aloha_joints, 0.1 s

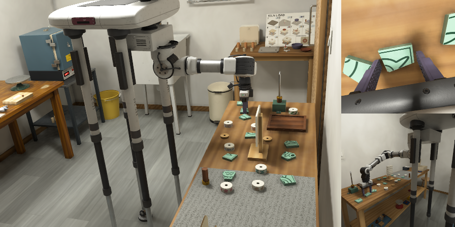R joints -7 90 -112 106 -96 70 -79, 487 397 19, 1 0 -100, -23 97 -1, 67. Torso joints 664. Base. Camera 1110 -1451 877, -47 78 -40, 87 48 -10
[-0.128, 1.577, -1.947, 1.855, -1.679, 1.216, -1.371, 0.61, 0.664, 0.000, 0.000, 0.000]

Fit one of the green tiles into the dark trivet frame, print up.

[-0.128, 1.577, -1.947, 1.854, -1.679, 1.216, -1.372, 0.25, 0.664, 0.000, 0.000, 0.000]
